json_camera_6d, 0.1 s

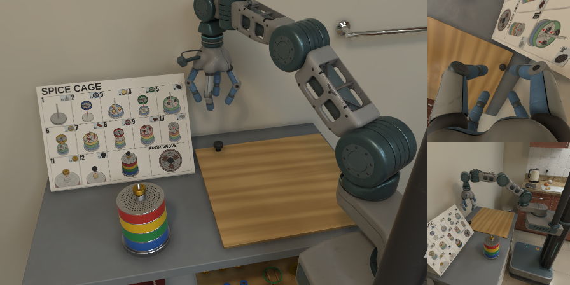R -1 -129 1130, 1 83 55, 19 -55 82, 67, tips 0 -43 157, 43 0 157, 0 43 157, -43 0 157. Base. Camera 744, -1 -83 -56
{"arm": {"position": [-0.001, -0.129, 1.130], "rotation": [-0.982, -0.094, 0.166, 0.190, -0.545, 0.816], "gripper": 0.067, "thumb": [0.000, -0.043, 0.157], "index": [0.043, 0.000, 0.157], "middle": [0.000, 0.043, 0.157], "ring": [-0.043, 0.000, 0.157]}, "base": [0.000, 0.000, 0.000]}

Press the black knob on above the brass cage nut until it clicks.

{"arm": {"position": [0.011, -0.113, 1.172], "rotation": [-0.993, -0.057, 0.106, 0.120, -0.557, 0.822], "gripper": 0.067, "thumb": [0.000, -0.043, 0.157], "index": [0.043, 0.000, 0.157], "middle": [0.000, 0.043, 0.157], "ring": [-0.042, 0.000, 0.157]}, "base": [0.000, 0.000, 0.000]}
